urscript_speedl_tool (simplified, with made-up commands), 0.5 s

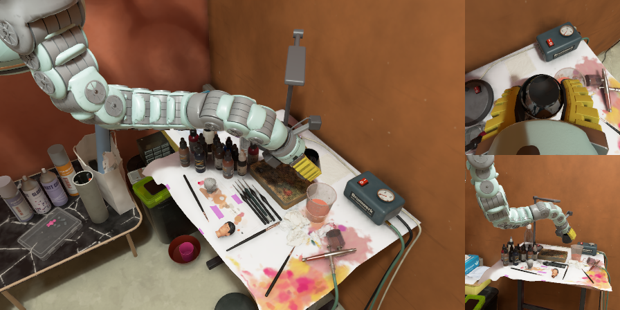R 180 575 577, 66 73 16, 24 -1 -97, 54. Camera 1406, 0 69 72, 100 0 0

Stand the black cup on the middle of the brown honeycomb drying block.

speedl(in_tool([-0.089, -0.121, 0.036, 0.05, -0.45, -0.06]), a=5)
rq_move(123)
